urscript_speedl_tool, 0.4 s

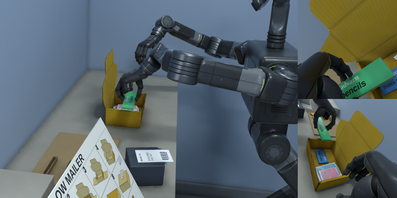R 36 479 1666, 0 97 -24, -71 -17 -68, 39, tips 15 20 125, 21 74 125, 4 74 125, -12 75 121, -28 77 109. L -37 541 1367, -4 100 0, 100 4 -3, 40, tips 15 -15 124, 23 -69 125, 6 -69 125, -10 -43 56, -22 -42 51. Base. Camera 1502, 3 37 93, 100 -8 0

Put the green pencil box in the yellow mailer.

speedl(in_tool([0.000, 0.000, 0.000, 0.00, 0.00, 0.00]), a=5) # right
rq_move(150) # right
set_thumb([0.000, 0.000, 0.000]) # right
set_index([0.000, 0.000, 0.000]) # right
set_middle([0.000, 0.000, 0.000]) # right
set_ring([0.000, 0.000, 0.000]) # right
set_little([0.000, 0.000, 0.000]) # right
speedl(in_tool([0.221, -0.010, 0.018, 0.01, 0.01, 0.07]), a=5) # left
rq_move(189) # left
set_thumb([0.000, 0.000, 0.000]) # left
set_index([0.000, 0.000, 0.000]) # left
set_middle([0.000, 0.000, 0.000]) # left
set_ring([0.000, 0.000, 0.000]) # left
set_little([0.000, 0.000, 0.000]) # left
set_base([0.000, 0.000, 0.000])
